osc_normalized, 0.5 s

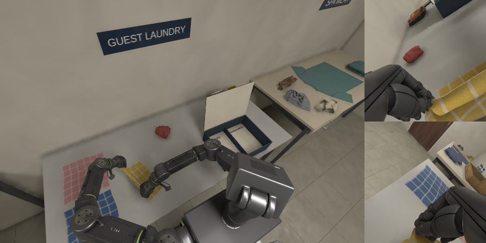R 356 215 137, 0 5 -100, -9 99 5, 0, tips 12 36 105, 19 43 106, 3 41 107, -10 38 102, -23 40 92. L 582 284 137, 0 -7 -100, -46 89 -6, 0, tips 12 -44 102, 19 -44 106, 3 -41 105, -11 -38 102, -23 -40 92. Base. Camera 51 213 1116, 54 -33 -77, -47 -88 5

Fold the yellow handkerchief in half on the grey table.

[-0.028, 0.044, 0.009, 0.000, 0.000, 0.023, 1.00, 0.000, 0.000, 0.000, 0.000, 0.000, 0.000, 0.000, 0.000, 0.000, 0.000, 0.000, 0.000, 0.000, 0.000, 0.000, -0.032, 0.071, 0.010, -0.006, 0.000, 0.030, 0.99, 0.000, 0.000, 0.000, 0.000, 0.000, 0.000, 0.000, 0.000, 0.000, 0.000, 0.000, 0.000, 0.000, 0.000, 0.000, 0.000, 0.000, 0.000]
